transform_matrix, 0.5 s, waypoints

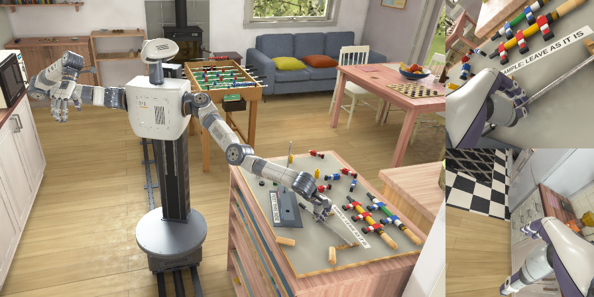R 360 -270 355, 0 0 -100, 100 0 0, 96, tips 15 -12 123, 21 106 124, 4 106 125, -13 107 122, -28 104 102. L 436 800 32, 1 0 -100, 62 -78 0, 3, tips 15 -37 124, 24 -55 126, 7 -54 126, -10 -40 59, -21 -40 54. Base. Camera 1520 584 932, -86 -15 -49, -18 98 2
right matrix: 0.000 1.000 0.000 0.360 1.000 0.000 0.000 -0.270 0.000 0.000 -1.000 0.355; gripper: 0.096; thumb: 0.015 -0.012 0.123; index: 0.021 0.106 0.124; middle: 0.004 0.106 0.125; ring: -0.013 0.107 0.122; little: -0.028 0.104 0.102
left matrix: 0.784 0.621 0.005 0.436 0.621 -0.784 0.000 0.800 0.004 0.003 -1.000 0.032; gripper: 0.003; thumb: 0.015 -0.037 0.124; index: 0.024 -0.055 0.126; middle: 0.007 -0.054 0.126; ring: -0.010 -0.040 0.059; little: -0.021 -0.040 0.054
base: 0.000 0.000 0.000

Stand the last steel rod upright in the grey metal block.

right matrix: 0.000 1.000 0.000 0.360 1.000 0.000 0.001 -0.270 0.001 0.000 -1.000 0.355
left matrix: 0.784 0.621 0.005 0.436 0.621 -0.784 0.000 0.800 0.005 0.003 -1.000 0.032; gripper: 0.012; thumb: 0.015 -0.032 0.124; index: 0.025 -0.059 0.126; middle: 0.007 -0.060 0.126; ring: -0.010 -0.040 0.061; little: -0.021 -0.040 0.056
